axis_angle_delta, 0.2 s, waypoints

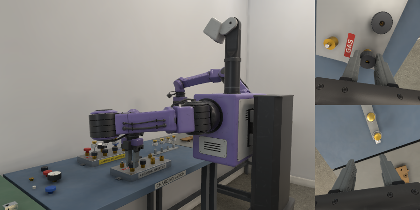R 577 -385 238, 0 0 -100, 98 -18 0, 50. L 435 189 66, 0 0 -100, -99 -13 0, 31. Base. Camera -340 908 405, 65 -75 -6, -76 -65 0

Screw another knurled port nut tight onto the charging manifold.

right position: 0.0 0.0 0.0
left position: 0.0 0.0 0.1; rotation: -0.06 0.35 0.94 0.1; gripper: 4.4
